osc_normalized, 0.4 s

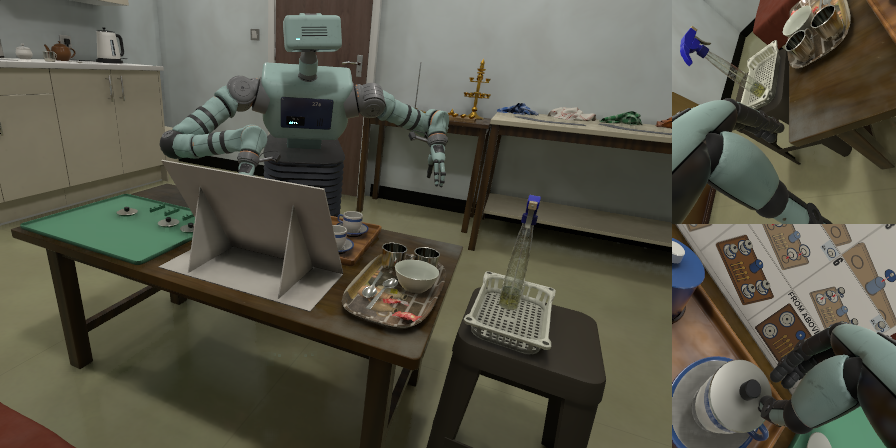R 547 -183 100, 1 -2 -100, 97 -25 1, 17, tips 14 26 103, 18 54 104, 4 58 105. L 450 420 165, 0 0 -100, -100 0 0, 81, tips 13 11 103, 18 -89 104, 3 -89 105. Base. Camera 1735 -55 497, -93 11 -36, 10 99 6

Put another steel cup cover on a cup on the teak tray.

[-0.004, -0.528, 0.007, 0.012, 0.001, 0.000, 0.21, -0.004, -0.047, 0.010, 0.000, 0.035, 0.006, 0.000, 0.015, 0.002, 0.000, 0.000, 0.000, 0.000, 0.000, 0.000, -1.00, 0.000, 0.000, 0.000, 0.000, 0.000, 0.000, 0.000, 0.000, 0.000, 0.000, 0.000, 0.000]
